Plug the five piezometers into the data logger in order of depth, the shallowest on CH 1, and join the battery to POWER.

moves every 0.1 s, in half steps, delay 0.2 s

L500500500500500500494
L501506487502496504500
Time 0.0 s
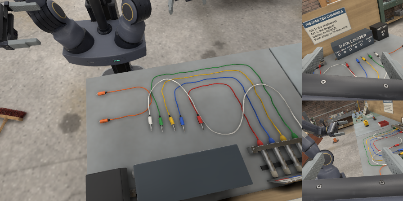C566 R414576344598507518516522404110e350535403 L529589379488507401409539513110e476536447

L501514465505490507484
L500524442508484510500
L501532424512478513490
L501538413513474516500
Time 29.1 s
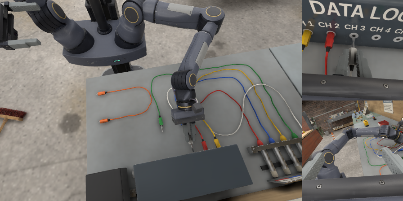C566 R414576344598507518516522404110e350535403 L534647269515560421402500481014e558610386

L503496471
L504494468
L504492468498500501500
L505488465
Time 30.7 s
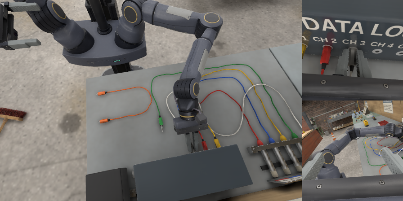C566 R414576344598507518516522404110e350535403 L536647262515560421402500481014e556611380

hold
hold
hold
L497480514
L492464533
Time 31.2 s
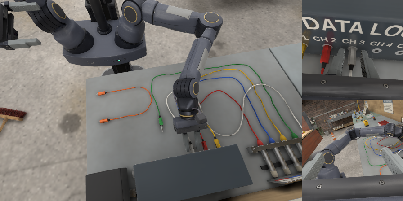C566 R414576344598507518516522404110e350535403 L536647262515560421402500481030e556611381

L485466560
L481480581
L480496594
L479506597498502501500e521502578
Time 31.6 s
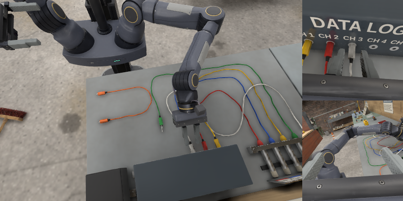C566 R414576344598507518516522404110e350535403 L533641274515560421402500481030e559605390

L479510591
L480510584
L484508567
L488504546
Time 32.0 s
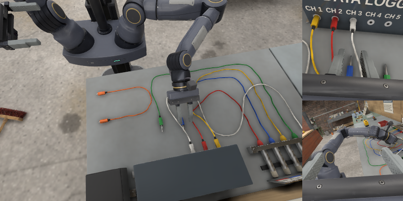C566 R414576344598507518516522404110e350535403 L529643291515559421402500482030e563605406

L494502522
L497500508
hold
L499498503
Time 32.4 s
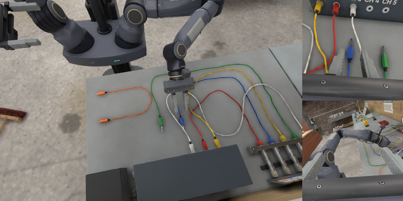C566 R414576344598507518516522404110e350535403 L527644300515559421402500482030e563605410

L500500500499500498495
L504512488
L507526475e503532481
L509540468
L509546468500502500500
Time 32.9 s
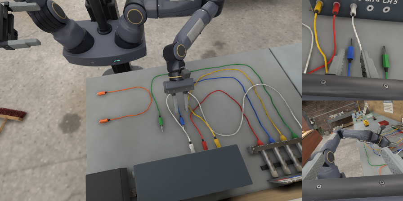C566 R414576344598507518516522404110e350535402 L528647297515559421402500482025e563608408

L504540479
L503528490
L501516497
hold
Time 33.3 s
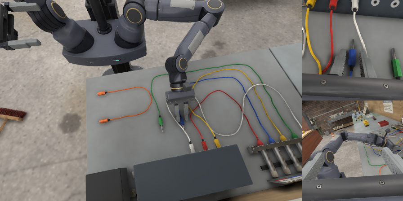C566 R414576344598507518516522404110e350534402 L530656291514559421402500482025e563615404

hold
L499496503500500500475
hold
L499498503
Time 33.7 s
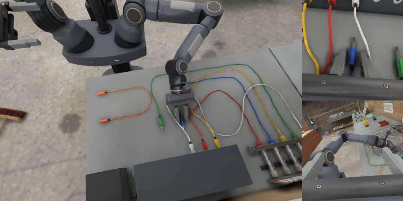C566 R414576344598507518516522404110e350534402 L530657291514559420402500482025e563615404

hold
hold
hold
hold
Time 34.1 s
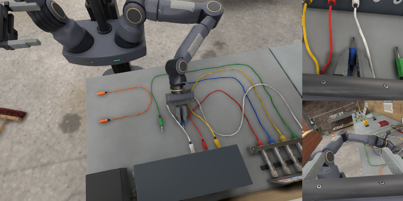C566 R414576344598507518516522404110e350534402 L530657291514559420402500482014e563615404

hold
L497474508
L496446510e501464508
L493424503
L486420486
L476446451499498498500
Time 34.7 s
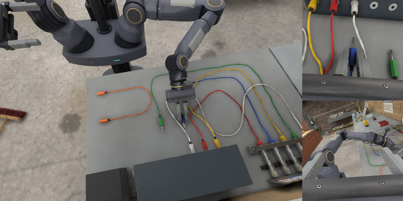C566 R414576344598507518516522404110e350534402 L529645292514559421402500482014e563608405

L469482418
L469508407e476528404
L472518416498498501500e474536415
L483528447
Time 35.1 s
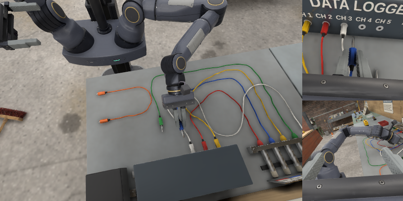C566 R414576344598507518516522404110e350535402 L524641277515559421402500482014e559606388

L493532477
L500522496
L500508500
hold
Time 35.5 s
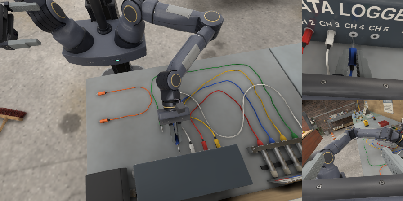C566 R414576344598507518516522404110e350534403 L522647269516558420402500481014e556611381

hold
L500498496
L502496488
L503496486500502500500
L502498484
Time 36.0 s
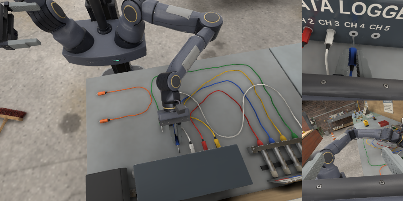C566 R414576344598507518516522404110e350534402 L522647268516559420402500481014e556611380

L504498477
L505496470
L504494468
L505492465
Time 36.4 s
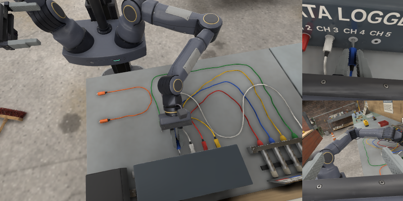C566 R414576344598507518516522404110e350534402 L523647264515559420402500482014e554611377

L506490467
L507486469
L505486474
L503486481
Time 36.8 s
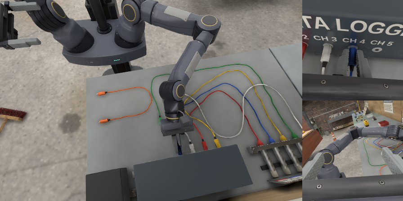C566 R414576344598507518516522404110e350534402 L524647259515561422402500482014e552610373

L501492491e500512500
Re499506503 L499496503e506516509
L498498505
hold
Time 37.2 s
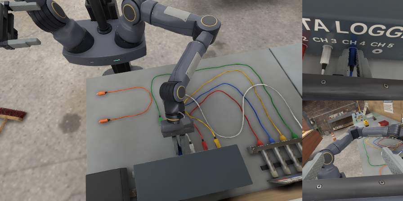C566 R414576344598507518516522404110e350536403 L524647259515560422402500481014e553611374

hold
hold
L497498503500500500516
hold
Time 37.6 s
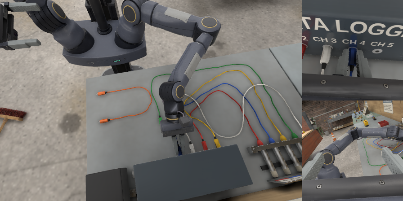C566 R414576344598507518516522404110e350535403 L524647259515559421402500481014e553611374

hold
hold
L501498502
hold
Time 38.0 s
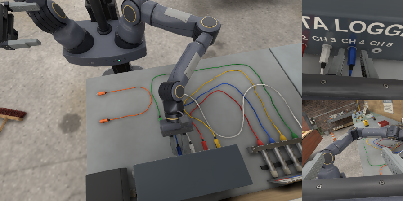C566 R414576344598507518516522404110e350535403 L523647260515559421402500481030e553611374

hold
hold
L496478517
L489460537
L476464564500502500500
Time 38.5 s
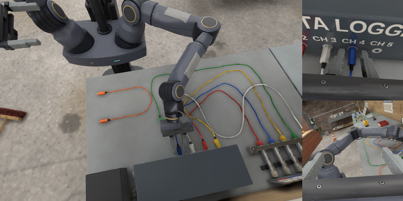C566 R414576344598507518516522404110e350535403 L523644262515559421402500481030e553610375

L463482584e521486546
L455496596500504500500e523498551
L453506597
L454510594500502500500
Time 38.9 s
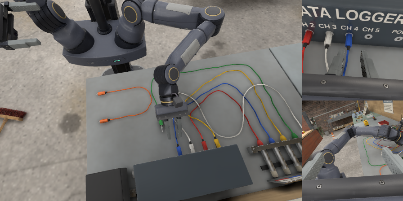C566 R414576344598507518516522404110e350535403 L515641280514559420401500483030e557606385

L457508585500502500500
L465506568501502502500
L476504548501502502500e505504517
L488502524500502500500
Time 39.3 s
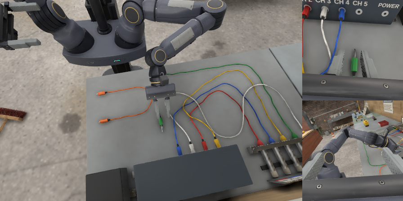C566 R414576344598507518516522404110e350535403 L507643296512559420401500485030e560605392

hold
L499500503
hold
L500500500500500500495
L500512489
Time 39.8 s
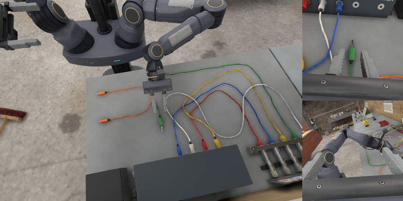C566 R414576344598507518516522404110e350535403 L506644299512559420401500485030e560606394

L502528478
L503542471502498499500
L503548471
L502542480
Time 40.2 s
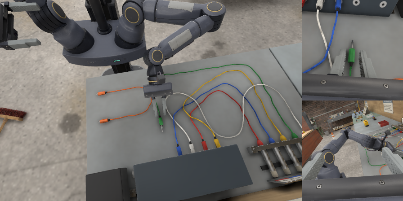C566 R414576344598507518516522404110e350535403 L506650294512559420401500485025e560610390

L501530493
L500514500
Le500510500
hold
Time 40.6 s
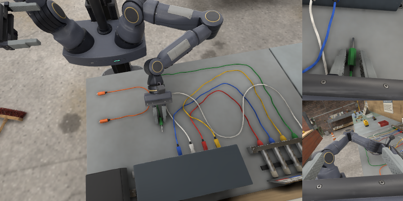C566 R414576344598507518516522404110e350535403 L507657291513560421401500485025e559615388

L499498503500500500475
hold
hold
hold
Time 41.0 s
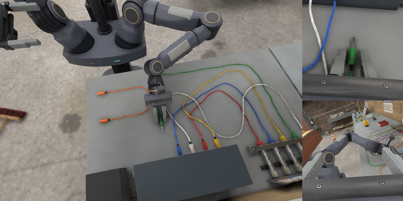C566 R414576344598507518516522404110e350536403 L507657291513560421401500484014e559616388

hold
hold
L499474507
L499446509
L498424501
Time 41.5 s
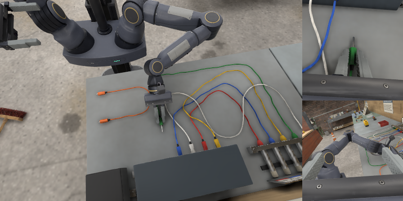C566 R414576344598507518516522404110e350536403 L507655292513560421401500484014e559614388

L500418483e492448490
L504448446500498500500e483474464
L508486413500496500500e474506437
L509508401498496501500
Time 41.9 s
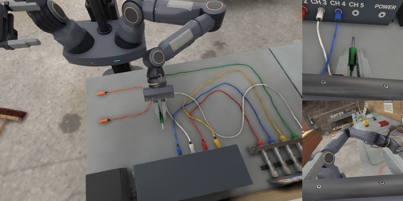C566 R414576344598507518516522404110e350535403 L507640286513560421401500484014e557604385

L509518410498496501500
L506528446
L503532475
L501524493
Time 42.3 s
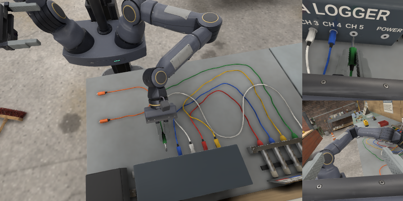C566 R414576344598507518516522404110e350535403 L509644268515560421402500481014e552608373

hold
hold
hold
L500498496
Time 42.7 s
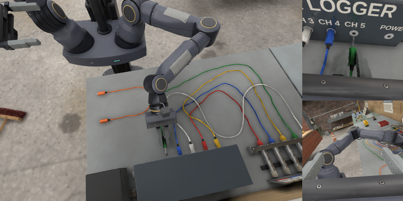C566 R414576344598507518516522404110e350535403 L509647267515559421402500481014e552610372

L500496489
L500496485
L503498481
L504498477
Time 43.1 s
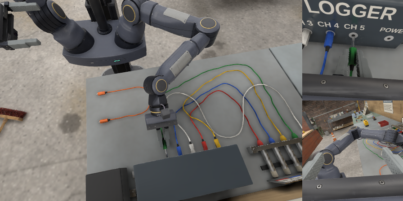C566 R414576344598507518516522404110e350535403 L510647264515560421402500481014e551610371

L504496472
L504494468
L506492467e485504478
L505488470e490508485
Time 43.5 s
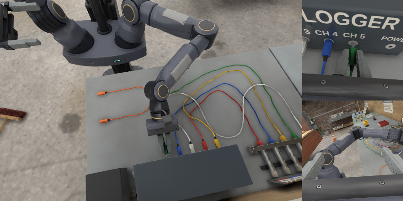C566 R414576344598507518516522404110e350535403 L511647258515561422402500481014e549610368

L505486474
hold
L503486481
L501492493
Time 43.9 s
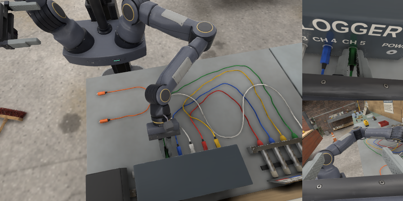C566 R414575345598507518516522404110e350535403 L511647257515562423402500481014e547610366

L499496503
L498498505
hold
hold
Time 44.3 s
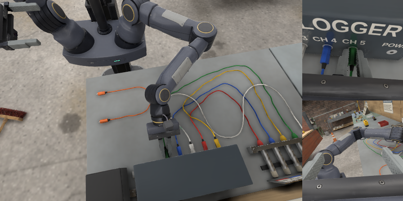C566 R414576344598507518516522404110e350535403 L511647257515560422402500481014e548611367

hold
L497496503498500501516
hold
hold
hold
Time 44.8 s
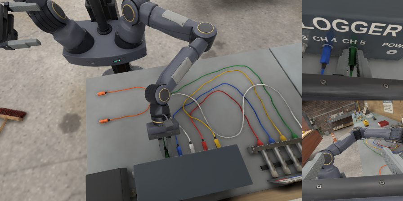C566 R414576344598507518516522404110e350535403 L511647257515560421402500481014e548611367

hold
hold
hold
hold
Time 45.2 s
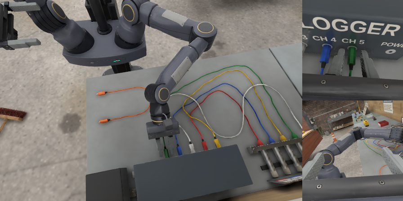C566 R414576344598507518516522404110e350535403 L511647257515559421402499481030e548611367

hold
L495480515500502500500
L487462527500506500500
L472462533499518498500
L458476534499528498500
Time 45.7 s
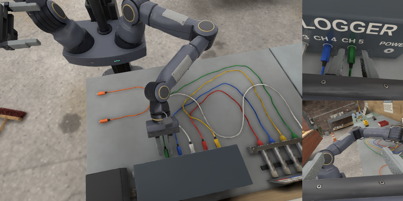C566 R414576344598507518516522404110e350535403 L510643260513559421401499483030e549608369

L450488531500534500500e513498523
L448496526500536500500
L449502523500536500500
L450502525500536500500
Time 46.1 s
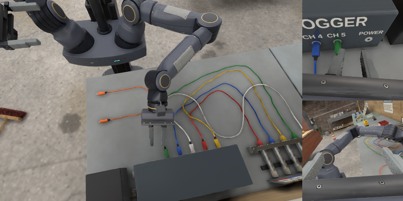C566 R414576344598507518516522404110e350535403 L500640266495559420400500507030e552607374

L452502526500536500500
L450502527500536500500
L450502527500536500500e505510507
L450502527500536500500e503516503
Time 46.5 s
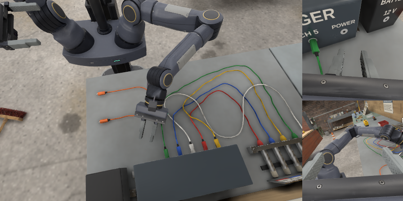C566 R414576344598507518516522404110e350535403 L489641272473559424406500534030e554606377

L450502527500536500500e502520499
L451500528500536500500
L451502528500536500500
L451502528500536500500
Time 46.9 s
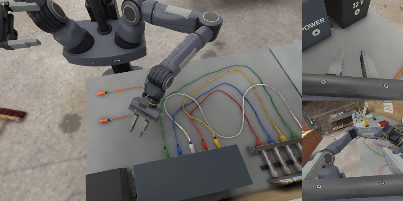C566 R414576344598507518516522404110e350535403 L478642277454559434418500558030e554610377

L451500528500536500500
L454502530500534500500
L452502530500536500500
L452502530500536500500
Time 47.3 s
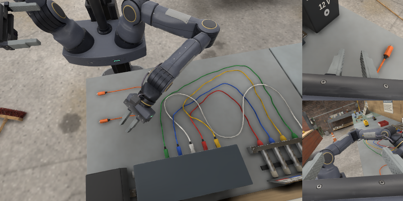C566 R414576344598507518516522404110e350535403 L466643284436559451439500579030e553616374

L454502530500536500500
L456502531500536500500
L458502530500534500500
L461500527500530500500
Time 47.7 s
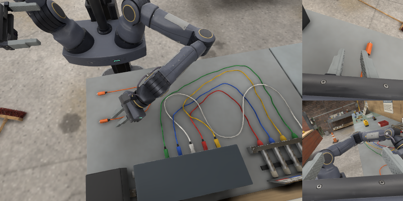C566 R414576344598507518516522404110e350535403 L457643290425559470463500593030e549623369

L470500521500522500500
L478500515500516500500
L490500508
hold
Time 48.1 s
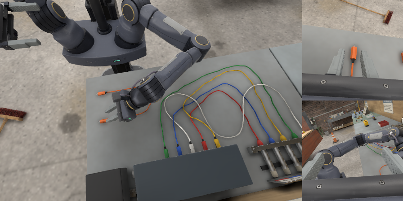C566 R414576344598507518516522404110e350535403 L451644294422559482477500597030e545625364

hold
hold
L487514499500502500495
L475530497
L470542495499500498500
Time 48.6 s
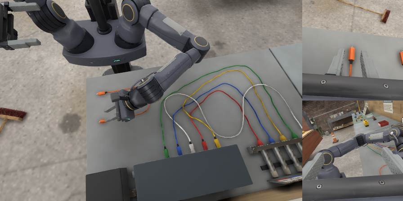C566 R414576344598507518516522404110e350535403 L450644294421559482478500598030e544626363

L470546495
L478540498e485528491
L491530499
L498516501
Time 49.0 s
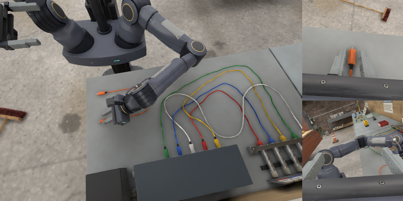C566 R414576344598507518516522404110e350535403 L444654293422560483479500598025e541631361

hold
hold
L500498500500500500475
hold
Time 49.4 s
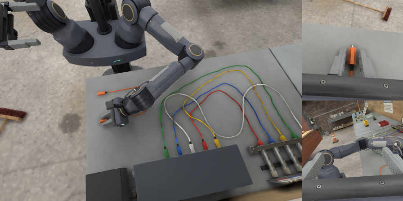C566 R414576344598507518516522404110e350535403 L443657293422560483479500598025e541633361

L499498503
hold
hold
hold
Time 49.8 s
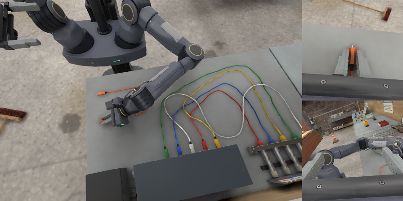C566 R414576344598507518516522404110e350535403 L443657293422560483479500598014e541632361

L505472502
L512444504500498500500
L520428501500492500500
L524426495500486500500
L528448484500476500500
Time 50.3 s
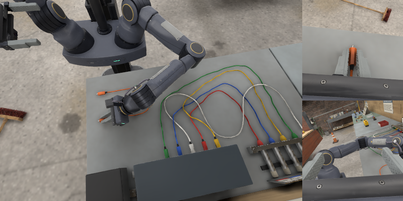C566 R414576344598507518516522404110e350535403 L446647293422560481476500597014e543626361

L528476478500466500500
L527492476498462501500
L529496475498462501500
L528498478500462500500e514464518
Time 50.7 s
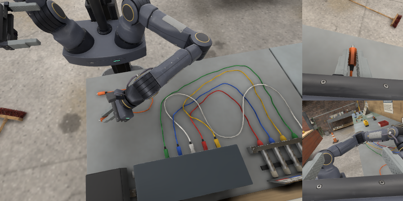C566 R414576344598507518516522404110e350535403 L452640288429560463454500589014e547617365

L528500478500462500500
L528500478500462500500
L530500477500462500500
L530498477500462500500
